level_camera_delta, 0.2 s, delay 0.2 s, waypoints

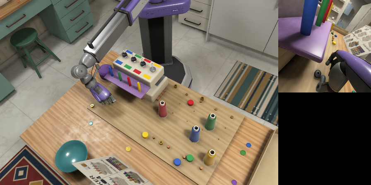R -271 988 670, 15 98 15, 69 0 -73, 17, tips 17 23 104, 17 73 105, 6 36 86, -9 32 79, -18 32 70. Base. Camera 1037, -9 81 58, 99 11 0

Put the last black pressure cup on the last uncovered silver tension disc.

R503518504500500500499t501500500i500500500m500500500r500500499l501499499 B500499500
